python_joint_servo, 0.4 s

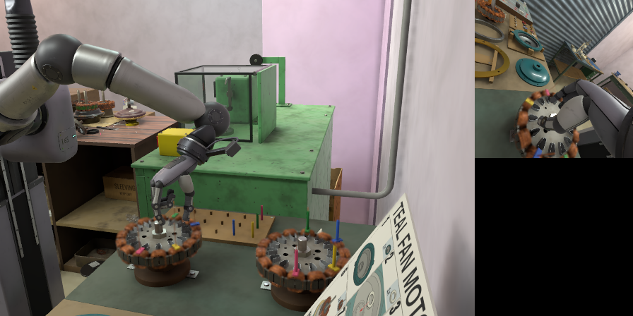R joints 126 24 20 73 119 97 -16, 499 -327 119, 5 -22 -98, -80 -60 9, 22, tips 12 14 104, 12 60 105, 5 37 62, -8 34 55. Torso joints 706. Base. Camera 712 -982 449, -13 94 -31, 99 13 -3
arm.servo_j([2.203, 0.413, 0.356, 1.277, 2.086, 1.696, -0.273])
arm.gripper.move(0.022)
arm.move_thumb(0.012, 0.014, 0.104)
arm.move_index(0.012, 0.060, 0.105)
arm.move_middle(0.005, 0.037, 0.062)
arm.move_ring(-0.008, 0.034, 0.055)
torso.move(0.706)
base.move(0.000, 0.000, 0.000)

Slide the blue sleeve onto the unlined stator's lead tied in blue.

arm.servo_j([2.158, 0.204, 0.488, 1.151, 2.087, 1.687, -0.427])
arm.gripper.move(0.013)
arm.move_thumb(0.013, 0.021, 0.104)
arm.move_index(0.013, 0.057, 0.105)
arm.move_ring(-0.008, 0.034, 0.054)
